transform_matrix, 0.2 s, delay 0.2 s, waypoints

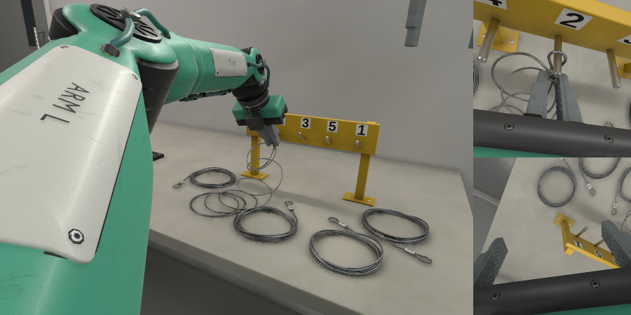R 656 -223 364, 0 0 -100, 0 100 0, 110. L 866 5 137, 36 -44 -82, -61 -78 16, 10. Camera 171 196 333, 94 -14 -32, -14 -99 2
right matrix: -1.000 0.002 -0.002 0.656 0.002 1.000 0.000 -0.223 0.002 0.000 -1.000 0.364; gripper: 0.110
left matrix: 0.708 -0.609 0.359 0.866 -0.443 -0.778 -0.445 0.005 0.550 0.156 -0.820 0.137; gripper: 0.010

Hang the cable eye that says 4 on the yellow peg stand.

right matrix: -1.000 0.002 -0.001 0.656 0.002 1.000 0.000 -0.224 0.001 0.000 -1.000 0.364
left matrix: 0.705 -0.612 0.358 0.872 -0.446 -0.775 -0.448 -0.002 0.552 0.156 -0.819 0.132; gripper: 0.000
